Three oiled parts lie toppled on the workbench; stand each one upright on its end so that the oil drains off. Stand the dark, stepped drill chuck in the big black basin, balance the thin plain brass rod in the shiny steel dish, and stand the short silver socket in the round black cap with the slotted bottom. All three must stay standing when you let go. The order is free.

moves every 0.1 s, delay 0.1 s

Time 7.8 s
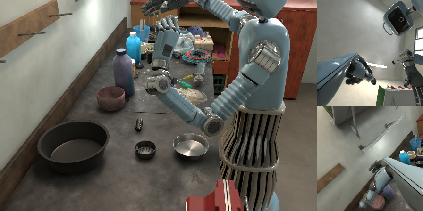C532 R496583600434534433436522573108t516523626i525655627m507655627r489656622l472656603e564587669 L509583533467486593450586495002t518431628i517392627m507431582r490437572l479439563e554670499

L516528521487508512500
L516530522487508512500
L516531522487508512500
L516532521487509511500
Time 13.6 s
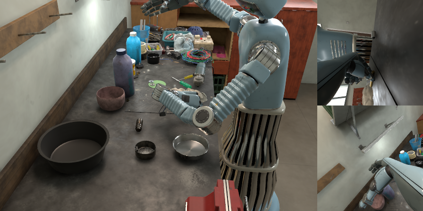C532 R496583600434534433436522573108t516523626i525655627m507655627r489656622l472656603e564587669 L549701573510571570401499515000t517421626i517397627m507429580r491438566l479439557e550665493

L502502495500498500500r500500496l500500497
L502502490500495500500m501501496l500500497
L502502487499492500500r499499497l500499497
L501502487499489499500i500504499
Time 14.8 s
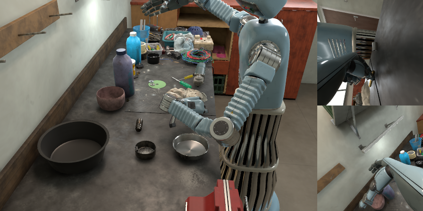C532 R496583600434534432436522573108t516523626i525655627m507655627r489656622l472656603e564587669 L549701561490571570401499487000t518418626i517397627m507428580r490436559l478437552e564665474

hold
Lt498497499r500499500
Lt498498500i500502500m500501497l501500500
Lt499499500i500501500m500501499r500500501
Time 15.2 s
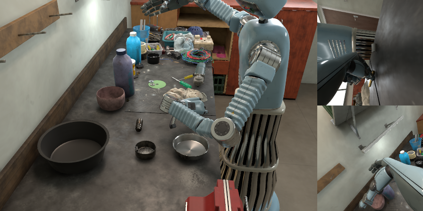C532 R496583600434534433436522573108t516523626i525655627m507655627r489656622l472656603e564587669 L549701560490571570401499486000t518419626i517397627m507428580r490436559l478437552e564665473

Lt500501500i500499500m500501500r500501500l499500500
Lt500503500i500497500l499500500
Lt500504500i500496500m500500499l500500499
Lt499503500l501500500
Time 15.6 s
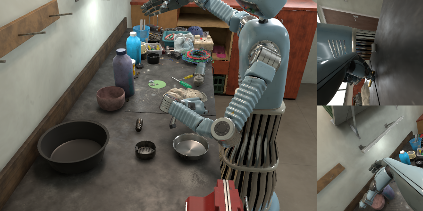C532 R496583600434534433436522573108t516523626i525655627m507655627r489656622l472656603e564587669 L549701560490571570401499486000t519420626i517395627m507428581r491437559l477438552e564665473

Lt499504500i499500500m500500499r500500501l501500501
Lt498505501i499502500m500501500r500499504l501501503
L501500500t498505500m500502501r500501505l501501503
L502500500500499500500r500503506l502503505
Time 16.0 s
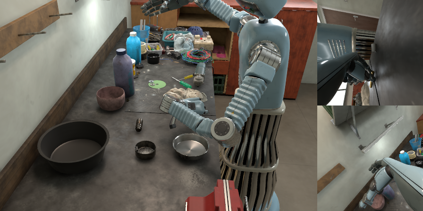C532 R496583600434534433436522573108t516523626i525655627m507655627r489656622l472656603e564587669 L549701560490571570401499486000t518425626i516393627m507429580r491437560l478438553e564665473

L504500501500498500500t499501500m500501501r500500507l502502505
L504500501500498500500l501500503
L504500501500498500500r500498504l501500502
Ll501500502
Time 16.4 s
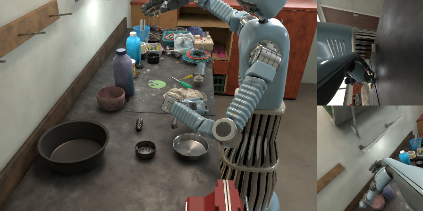C532 R496583600434534433436522573108t516523626i525655627m507655627r489656622l472656603e564587669 L550701560488571569401499484000t516428626i516394627m507430581r491438568l479440559e566665472

L501500500r500500502l501500502
Ll500499502
Li500500501
Lt500496500i501505501m500501501l500499501
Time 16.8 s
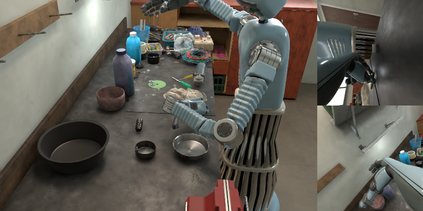C532 R496583600434534433436522573108t516523626i525655627m507655627r489656622l472656603e564587669 L550701560487571569401499483000t516428627i516394627m507430581r491437571l480440561e567665472

Lt500493499
Lt500493499
Li500506500m500501500
Lt499504501
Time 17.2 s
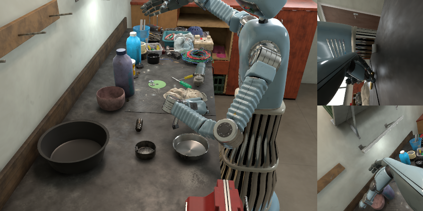C532 R496583600434534433436522573108t516523626i525655627m507655627r489656622l472656603e564587669 L550701560488571569401499483000t517425627i517398628m507430581r491437571l479439562e567665472

Li500506500
Lt499502500i500503499
Lt500495496i501507497m500502497r499500497l501500498
Lt500490495i502511496m500501496r500501496l501500496
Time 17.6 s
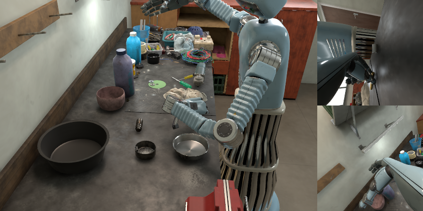C532 R496583600434534433436522573108t516523626i525655627m507655627r489656622l472656603e564587669 L550701560488571569401499483000t517429628i517402628m507431581r491437571l479439562e567665472

Lt500490496i502512497m500501496
Lt500494499i501507499m500501496r500500496l501500497
Lt500496499i500505499m500501496r500500496l501500497
Lm500501496r499500496l501500497
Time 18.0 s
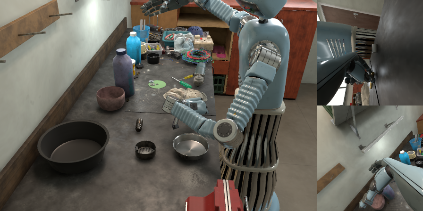C532 R496583600434534433436522573108t516523626i525655627m507655627r489656622l472656603e564587669 L550701560488571569401499483000t516426626i518405627m507431578r491438567l480439558e567665472

L500497500i501505499m500501496r499500496l500500497
L501493500m500501496r499500496l500500497
L501489500
L500484499500499499500m500500496r500499497l500499497
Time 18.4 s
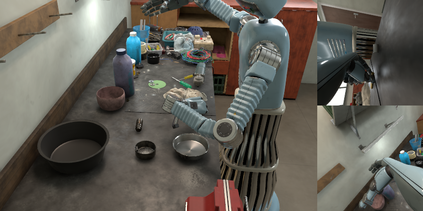C532 R496583600434534433436522573108t516523626i525655627m507655627r489656622l472656603e564587669 L551700560488571569401499483000t516427626i518404627m507432573r491439562l479439554e566665472

L499475498498497496500e494489493
L499467496496495493500m500500496r500498498l500499498e493485491
L498468493495492490500t501494498m500500496e497486490
L497474489494490487500t501493498i501507498r499498499
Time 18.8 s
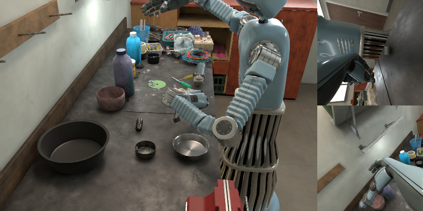C532 R496583600434534433436522573108t516523626i525655627m507655627r489656622l472656603e564587669 L550689559488574566402504478000t516427626i518405627m507431570r491438559l478437551e564660469

L496481485493489486500t501492498i501508498r499498499
L495485483493489486500t501491497i502510497
L495487482493489486500i502511497
L495489480493489487500t501489496i502512496
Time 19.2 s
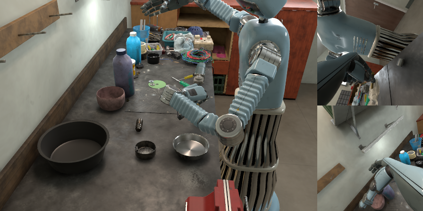C532 R496583600434534433436522573108t516523626i525655627m507655627r489656622l472656603e564587669 L549680553494582557410520461000t517426626i518405627m507431567r490436558l478437551e565655463

L494490479493489487500t501490496
L494491478493489486500
L493492477493489487500
L493494477493489487500
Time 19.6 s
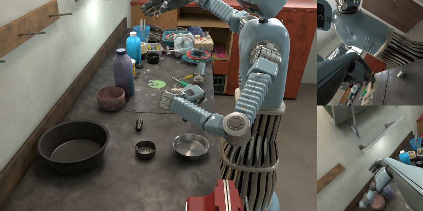C532 R496583600434534433436522573108t516523626i525655627m507655627r489656622l472656603e564587669 L546676543503588547424532444000t517426626i518405627m507431567r490436558l478437551e569649457

L494495477493489487500e510483486
L494495476493489486500
L493495475493489486500
L493497475492489487500
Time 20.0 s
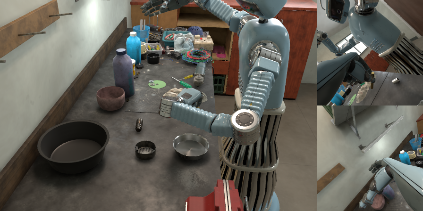C532 R496583600434534433436522573108t516523626i525655627m507655627r489656622l472656603e564587669 L544673532514591539442539428000t517426626i518405627m507431567r490436558l478437551e574642451

L493498476492489487500
L493498476493489487500
L493498475493489487500
L493499475492489487500e506483493
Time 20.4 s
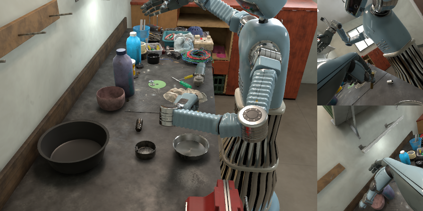C532 R496583600434534433436522573108t516523626i525655627m507655627r489656622l472656603e564587669 L541672520526591532464540416000t517426626i518405627m507431567r490436558l478437551e578636447

L493500476492490487500e503485495
L493501477493490486500t501492497i502510497m500501499e503488496
L494502478493489486500t501493498i502508497
L494503478492489487500t501496499i501505499m500501498r500499499
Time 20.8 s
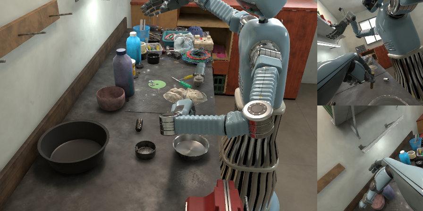C532 R496583600434534433436522573108t516523626i525655627m507655627r489656622l472656603e564587669 L539672509540587528487535407000t517426626i518405627m507431567r490436558l478437551e580630445

L494503479492489487500
L494504480492489487500t500494498i500505498m500500499
L495506482493490487500t500495498
L496507484493490488500e504502499
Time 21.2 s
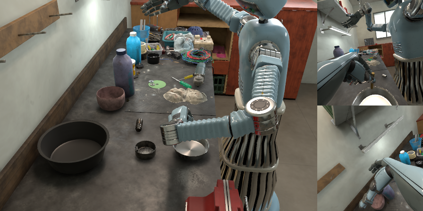C532 R496583600434534433436522573108t516523626i525655627m507655627r489656622l472656603e564587669 L536673500553581526510524404000t517427627i518405627m507431566r490435557l478437551e582626443

L497508488493491489500
L497510491494492491500i501505499
L498512494496494493500
L499513497497496495500
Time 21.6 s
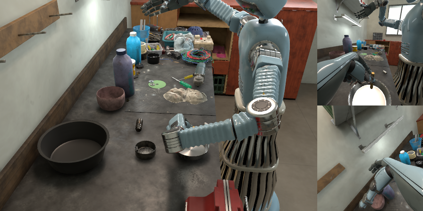C532 R496583599434534433436522573108t516523626i525655627m507655627r489656622l472656603e564587669 L535676494562574527525513404000t517427626i518405627m507431566r490435557l478437551e583627443

L500508499498498497500
L500502500
hold
L500500500500500501500
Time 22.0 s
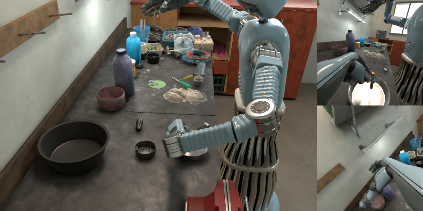C532 R496583600434534433436522573108t516523626i525655627m507655627r489656622l472656603e564587669 L535680493566570527531508405000t517427626i518405627m507431566r490435557l478437551e583628443

hold
hold
L500501501497498501500
L499502502495496502500e508495497
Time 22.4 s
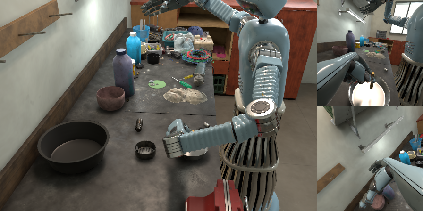C532 R496583600434534433436522573108t516523626i525655627m507655627r489656622l472656603e564587669 L535680493565571527531508405000t517427626i518405627m507431566r490435557l478437551e583628443

L499505502496497502500t501495499i501506498
L498508502i501505498
L498510502
L499510501
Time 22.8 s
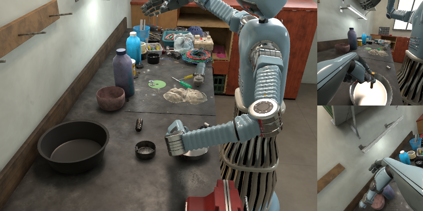C532 R496583600434534433436522573108t516523626i525655627m507655627r489656622l472656603e564587669 L534684494562574526535504406000t517427627i518405627m507431566r490435557l478437551e585628443

L500509501
L500508500500499501500
L500505500
hold
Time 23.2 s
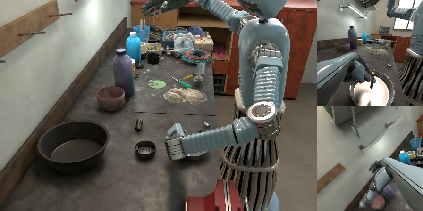C532 R496583600434534433436522573108t516523626i525655627m507655627r489656622l472656603e564587669 L534687494562574527536504407000t518427627i518405627m507431566r490435557l478437551e584631444

Li501506498
Lt500493498i501507498r499500500
L501501500t500495498i501506498
Lt500498500i500502500r500500501
Lt500501500i500499500r501500500
Lt500503500i500497500
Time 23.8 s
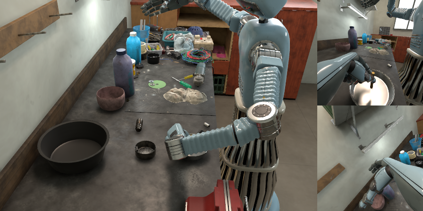C532 R496583600434534433436522573108t516523626i525655627m507655627r489656622l472656603e564587669 L534688494562574527536504407000t518427627i518405627m507431566r490435557l478437551e584631444

Lt500504502i500495500
Lt499517500i499481500m500502505r499499504l501502504
Lt499509499i498484500m500500505r499501505l500501504
Lt499503498i499490500m500498509r500502510l501501507
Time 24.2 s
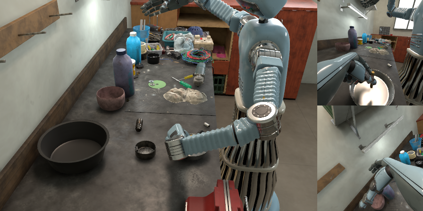C532 R496583600434534433436522573108t516523626i525655627m507655627r489656622l472656603e564587669 L534688494562574527536504407004t517434629i518396627m507432567r491435558l478438552e584631444

Lm500499508r500500506l501500504
Lt500497500m500499507r500499505
Lt500496498m500500506r500500503l501500502
Lt500496498r500500503l501500502
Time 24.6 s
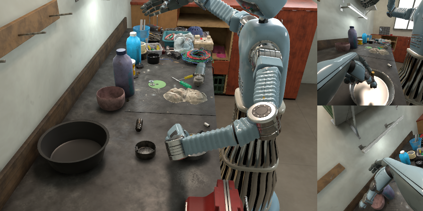C532 R496583600434534433436522573108t516523626i525655627m507655627r489656622l472656603e564587669 L534688494562574527536504407016t517440629i517386627m507429577r491436567l479439558e584631444

Lt499497499l501500502
Lr500500502l501500502
L500498500
L497490499l501500502
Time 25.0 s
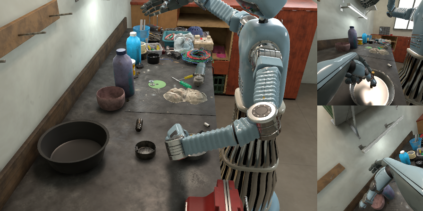C532 R496583600434534433436522573108t516523626i525655627m507655627r489656622l472656603e564587669 L534688494562574527536504407012t517436627i517386627m507430581r491436571l479439561e584631444

L493480497
L490471496
L487468497
L482471508
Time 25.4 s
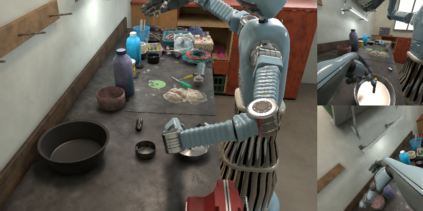C532 R496583600434534433436522573108t516523626i525655627m507655627r489656622l472656603e564587669 L530678493561574527536504407011t517436627i517386627m507430581r491436571l480439563e583628443

L477479519499500500500
L473490527495498503500
L471499530491495508500
L475503528488493510500
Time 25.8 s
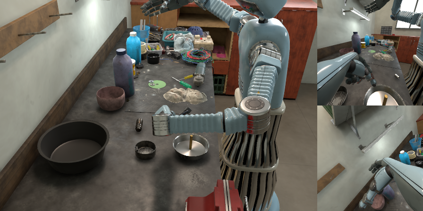C532 R496583600434534433436522574108t516523626i525655627m507655627r489656622l472656603e564587669 L519671502559577524537500407011t517436627i517386627m507430581r491436571l480439563e577627445

L479504524487492511500
L482504521487492512500
L483505519487492512500
L484505518487492512500
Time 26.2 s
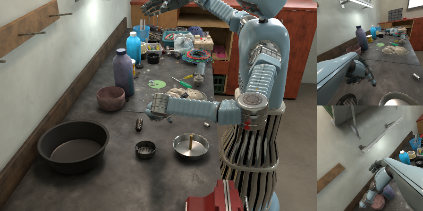C532 R496583600434534433436522574108t516523626i525655627m507655627r489656622l472656603e564587669 L509673511543589513548489413011t517436627i517386627m507430581r491436571l480439563e574623446

L486505518487492512500
L487505518487493511500
L487505517487493511500
L487505516487493512500
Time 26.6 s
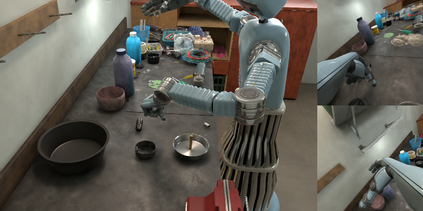C532 R496583600434534433436522574108t516523626i525655627m507655627r489656622l472656603e564587669 L502676519528596498560481422011t517436627i517386627m507430581r491436571l480439563e571619446

L488506516487493512500
L489506516487493512500
L489506516487493511500
L489506515486493511500
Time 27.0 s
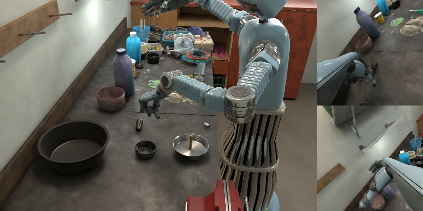C532 R496583600434534433436522574108t516523626i525655627m507655627r489656622l472656603e564587669 L496678525513597481571478433011t517436627i517386627m507430581r491436571l480439563e565620449

L489507514486493512500
L489507514487493512500
L490507514487493511500
L491507513486493511500
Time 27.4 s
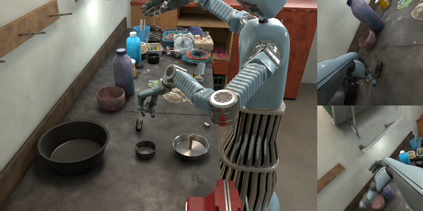C532 R496583600434534433436522574108t516523626i525655627m507655627r489656622l472656603e564587669 L490681530500593463582479446011t517436627i517386627m507430581r491436571l480439563e555628457

L491508512486493511500
L491508512486493511500
L492508511486493511500
L493509510486493511500
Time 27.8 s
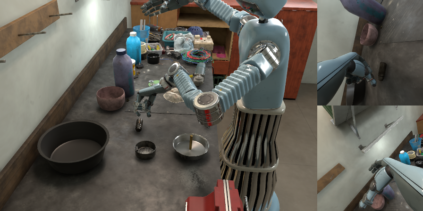C532 R496583600434534433436522574108t516523626i525655627m507655627r489656622l472656603e564587669 L485683535491583444590483460011t517436627i517386627m507430581r491436571l480439563e545637470

L493510509486493511500
L494510509486493510500
L495510508486494510500e488510533
L497510506487495509500
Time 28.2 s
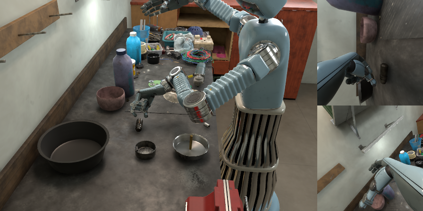C532 R496583600434534433436522574108t516523626i525655627m507655627r489656622l472656603e564587669 L482686538486568428596492473011t517436627i517386627m507430581r491436571l480439563e539644485

L498509504490495508500
L499510503492496506500
L499510502494497505500
L500506501497498503500
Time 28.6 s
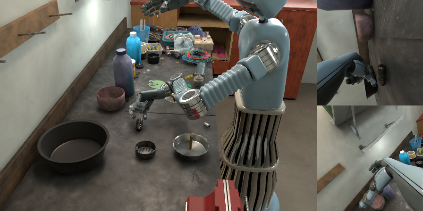C532 R496583600434534433436522574108t516523626i525655627m507655627r489656622l472656603e564587669 L480690540484555418598499481011t517436627i517386627m507430581r491436571l480439563e536648496

hold
hold
hold
L500506499499501499500t499503500i500496500
L500512499
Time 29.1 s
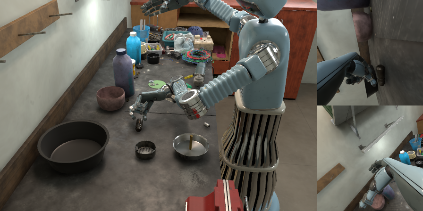C532 R496583600434534433436522573108t516523626i525655627m507655627r489656622l472656603e564587669 L481691540485553417598501482011t517436627i517386627m507430581r491436571l480439563e537650498

L501514499
L501514499
L500513500
L500510500
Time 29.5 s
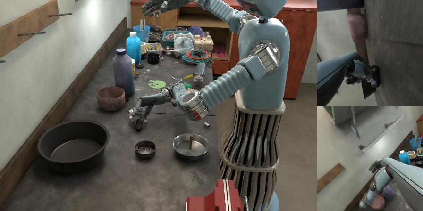C532 R496583600434534433436522573108t516523626i525655627m507655627r489656622l472656603e564587669 L481697539484553416598500482015t517438627i517383627m507431581r491436571l480439563e538652499

L501506500
hold
hold
Lm500501501
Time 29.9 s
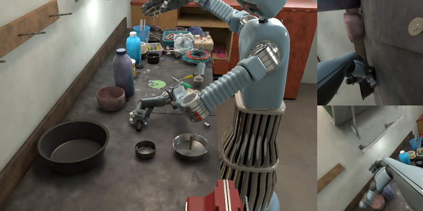C532 R496583600434534433436522573108t516523626i525655627m507655627r489656622l472656603e564587669 L481699539484553416598500481015t517438627i517383627m507431581r491436571l480439563e539653499

Lt499495499i500505500
hold
Lt499495499i500505500
Lt499500500i499500500
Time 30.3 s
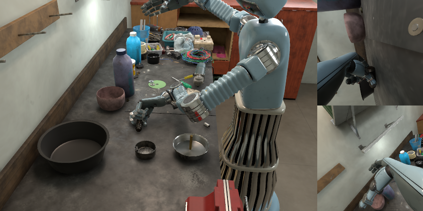C532 R496583600434534433436522573108t516523626i525655627m507655627r489656622l472656603e564587669 L481699539484553416598500481010t517435627i517386627m507431581r491436571l480439563e539653499

Lt499496500i500505500m500501499r500501499l500500499
Lt499492499i501510499m501501496r500501496l500500497
Lt500488498i502514498l501500496
Lm501501496r500500496l501500496
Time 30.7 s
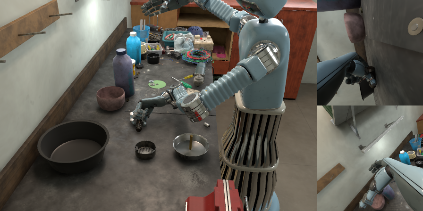C532 R496583600434534433436522573108t516523626i525655627m507655627r489656622l472656603e564587669 L481699539484553417598500481007t517434627i516388627m507431580r491437570l479439561e539653499

L500500500t500488498i502516497m500501496r500500496l501500497
L500497500m500501496r499500496l501500497
L500493500r499500496l500500497
L500488499t499494499i502512498m501501496r499500496l500500497
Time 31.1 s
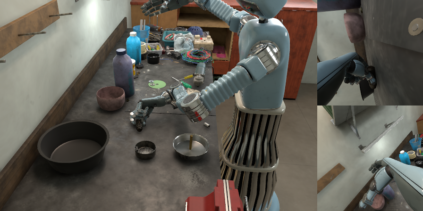C532 R496583600434534433436522573108t516523626i525655627m507655627r489656622l472656603e564587669 L481699539484553417598500481004t518430627i516388627m507431579r491438565l480439557e539653499

L500483499501500500500t498493498i502513497r500500496l500500497
L497473498504499501500t498491498i502515497l500499497e494486493
L494463496508497503500t498490498i502516497r500499497e493483490
L488462491512495505500m500501496l500499498e496484485
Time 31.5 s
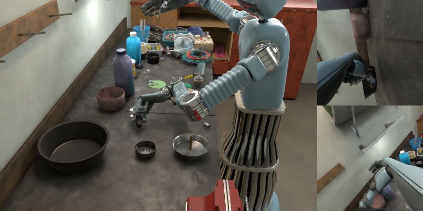C532 R496583600434534433436522573108t516523626i525655627m507655627r489656622l472656603e564587669 L480692539484555418598501482004t518431626i516389628m507431579r491438560l479439553e537650497

L483465487515494505500r499498499
L478469483516494505500r499498499
L476472480516495506500
L474474479516495506500
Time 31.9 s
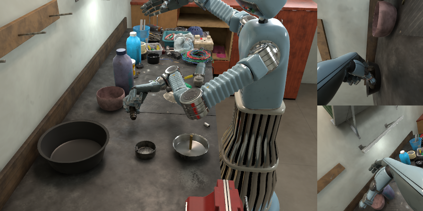C532 R496583600434534433436522573108t516523626i525655627m507655627r489656622l472656603e564587669 L473677534486571431599510491004t517430627i516388628m506432579r490436558l478437551e536643489

L473475478516494506500
L471477477516494506500
L470479476516494506500e505490485
L470480475516494507500e505490486
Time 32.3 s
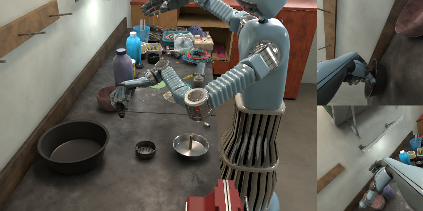C532 R496583600434534433436522573108t516523626i525655627m507655627r489656622l472656603e564587669 L460667525485585449598519503003t517430627i516389628m506432579r490436558l478437551e539639481

L469481474516495507500
L469484474516495506500
L469485474516494506500
L469486475516494507500
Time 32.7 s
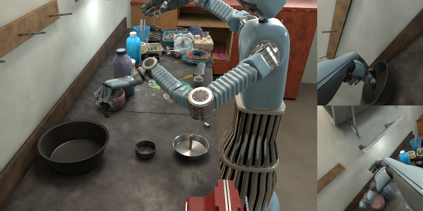C532 R496583600434534433436522573108t516523626i525655627m507655627r489656622l472656603e564587669 L446660515481593470595525517003t517430627i516389628m506432578r490436558l478437551e540636476

L470488475516494507500
L471491475516495507500
L471494476517495507500
L472498477517494506500
